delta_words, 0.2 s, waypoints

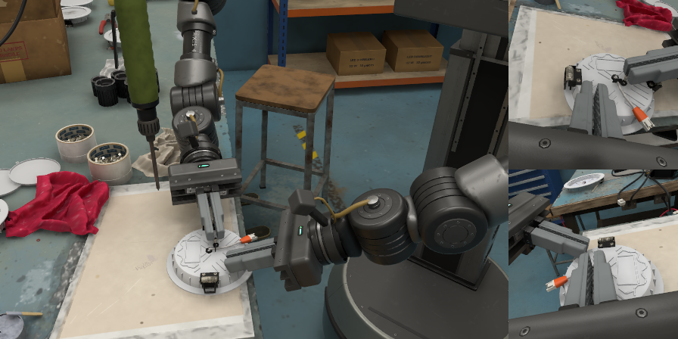R -59 492 552, 21 22 -95, -98 0 -21, 4. L -27 504 501, -90 41 13, 14 1 99, 4. Camera 1327, 0 57 82, 100 0 0

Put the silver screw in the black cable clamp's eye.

R down 5 near 1 tipaway 0 close 1 L right 1 down 5 tipright 1 open 3
